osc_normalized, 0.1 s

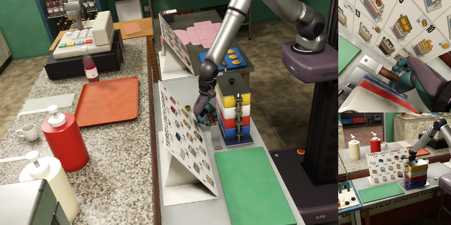R 531 182 63, -47 1 -88, 88 -1 -47, 17, tips 15 30 124, 24 61 125, 6 62 125, -10 40 63, -21 39 57. Base. Camera 688 1254 872, 1 -83 -56, -99 7 -13

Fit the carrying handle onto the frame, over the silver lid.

[0.000, 0.000, 0.049, 0.000, 0.000, 0.000, 0.95, 0.000, 0.000, 0.000, 0.000, 0.000, 0.000, 0.000, 0.000, 0.000, 0.000, 0.000, 0.000, -0.003, -0.006, -0.003, 0.000, 0.000, 0.000]
